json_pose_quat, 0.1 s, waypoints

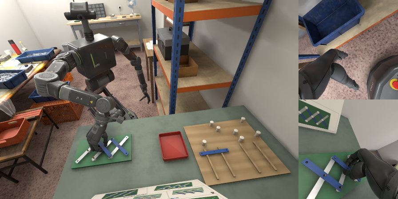R 596 -407 880, 0 0 -100, 9 -100 0, 12, tips 16 32 125, 21 60 126, 4 58 126, -12 55 122, -27 55 109. L 103 400 347, -26 -48 -84, -57 -62 54, 96, tips 15 12 123, 21 -106 124, 4 -106 125, -13 -107 122, -28 -104 102. Base. Camera 1028 -511 1472, -52 56 -65, 77 63 -6
{"right": {"position": [0.596, -0.407, 0.880], "rotation": [0.001, 0.999, 0.045, 0.001], "gripper": 0.012, "thumb": [0.016, 0.032, 0.125], "index": [0.021, 0.060, 0.126], "middle": [0.004, 0.058, 0.126], "ring": [-0.012, 0.055, 0.122], "little": [-0.027, 0.055, 0.109]}, "left": {"position": [0.103, 0.400, 0.347], "rotation": [0.282, 0.900, -0.330, -0.044], "gripper": 0.096, "thumb": [0.015, 0.012, 0.123], "index": [0.021, -0.106, 0.124], "middle": [0.004, -0.106, 0.125], "ring": [-0.013, -0.107, 0.122], "little": [-0.028, -0.104, 0.102]}, "base": [0.000, 0.000, 0.000]}

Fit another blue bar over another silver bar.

{"right": {"position": [0.596, -0.407, 0.876], "gripper": 0.000, "thumb": [0.015, 0.042, 0.123], "index": [0.021, 0.054, 0.124], "middle": [0.004, 0.056, 0.125], "ring": [-0.012, 0.053, 0.121]}, "left": {"rotation": [0.281, 0.900, -0.330, -0.043]}}
